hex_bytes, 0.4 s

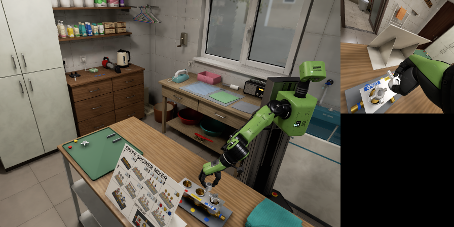R 209 773 759, 0 100 0, -100 0 8, 22, tips 14 28 124, 23 65 125, 6 65 126, -10 43 56. Base. Camera 1775, 2 47 88, 100 -3 0

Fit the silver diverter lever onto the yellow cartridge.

80B7EE804800800800EDE80F8077FA8008008008008008008008008007C6801764
